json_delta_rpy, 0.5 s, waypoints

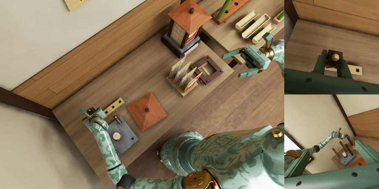R 393 -125 567, 15 99 -7, 92 -17 -36, 110. L 574 537 235, 66 15 -74, 22 -98 -1, 24. Base. Camera 267 365 1215, 26 -13 -96, -44 -90 1

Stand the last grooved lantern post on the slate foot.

{"right": {"position": {"x": -0.6, "y": 0.0, "z": 0.2}}, "left": {"position": {"x": -87.5, "y": -59.8, "z": 83.0}, "rotation": {"roll": -0.2, "pitch": 0.3, "yaw": -35.0}, "grip": 0.00}, "base": {"forward": 0.0, "left": -0.1, "turn_left": 0.0}}
